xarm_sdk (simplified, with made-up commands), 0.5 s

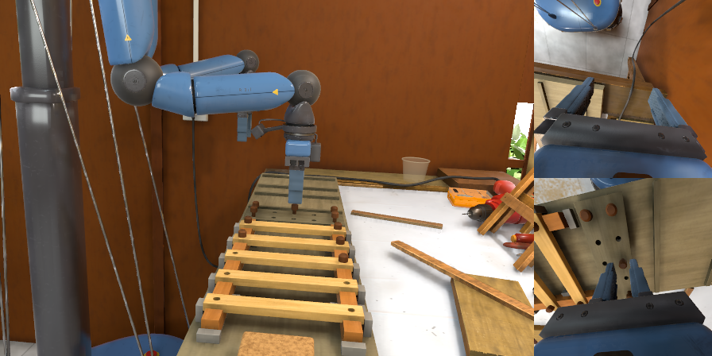R 433 -207 86, 0 0 -100, 22 98 0, 25. L 364 305 137, 0 -1 -100, 21 98 -1, 94. Base. Camera 241 -1128 349, 13 96 -24, 99 -13 4
right.set_servo_cartesian([432.7, -206.5, 86.3, 179.8, 0.0, 167.4])
right.set_gripper_position(228)
left.set_servo_cartesian([363.6, 304.8, 137.2, -179.6, -0.1, 167.6])
left.set_gripper_position(846)
base.move(0.0, 0.0, 0.0)

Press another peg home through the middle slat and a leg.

right.set_servo_cartesian([432.7, -206.5, 73.3, 179.8, -0.1, 167.4])
left.set_servo_cartesian([363.6, 304.7, 137.2, -179.6, -0.1, 167.6])
base.move(-0.1, 0.1, 0.0)
